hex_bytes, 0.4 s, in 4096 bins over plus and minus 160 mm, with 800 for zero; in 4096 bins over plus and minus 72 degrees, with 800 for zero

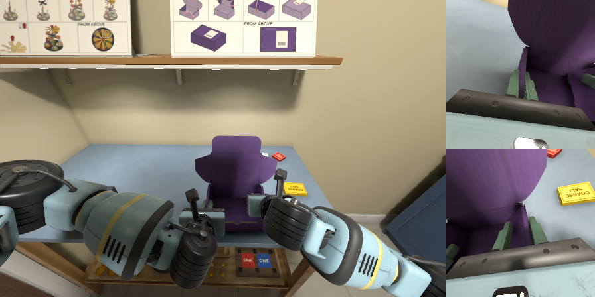R 121 407 318, 0 64 77, 100 1 -1, 37. L -50 419 299, 2 50 87, 100 0 -2, 9. Base. Camera 466, 0 56 83, 100 0 0

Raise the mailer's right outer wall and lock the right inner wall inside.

7B183687B7A67FC7A4DC1800800800800800800F69800800800
